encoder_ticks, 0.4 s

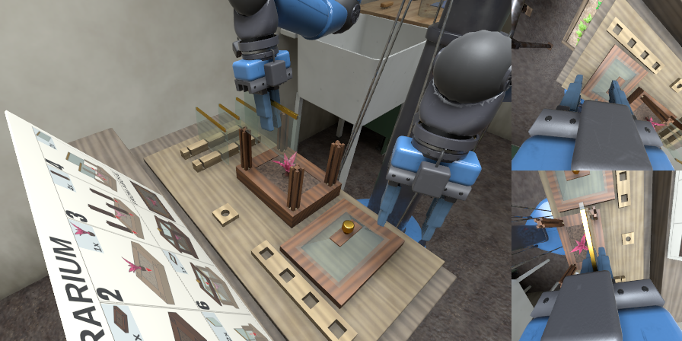R joints -9 8 104 15 -109 -73, 474 -102 233, 1 24 -97, 100 -5 0, 9. L joints -8 -1 107 -6 -97 30, 464 185 188, 18 8 -98, 40 -92 0, 51. Torso joints 831. Base. Camera 809 249 540, -48 -57 -67, -76 65 -2
1950,2142,3236,2216,803,1212,9,1958,2041,3269,1982,943,2391,51,831,0,0,2048

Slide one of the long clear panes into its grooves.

1950,2139,3225,2214,818,1208,0,1958,2041,3269,1982,943,2390,51,831,0,0,2048
